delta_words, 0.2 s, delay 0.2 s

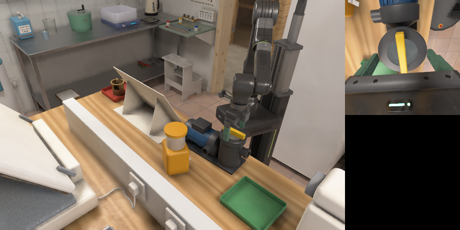R 261 675 852, 0 100 0, 69 0 72, 110. Base. Camera 854, 0 57 82, 100 0 0

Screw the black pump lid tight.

R right 0 cw 2 close 61 B500500500
